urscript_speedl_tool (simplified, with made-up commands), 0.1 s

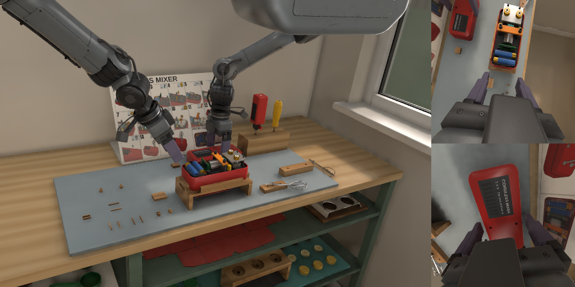R 50 588 1152, 0 100 0, -46 0 89, 94. L -82 458 870, 44 87 23, 46 0 -89, 60. Base. Camera 642, 3 44 90, 100 -7 0

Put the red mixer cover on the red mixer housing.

right: speedl(in_tool([0.001, -0.003, 0.044, 0.00, 0.00, 0.00]), a=5)
right: rq_move(0)
left: speedl(in_tool([0.000, 0.000, 0.000, 0.00, 0.00, 0.00]), a=5)
left: rq_move(93)
set_base([0.000, 0.000, 0.00])
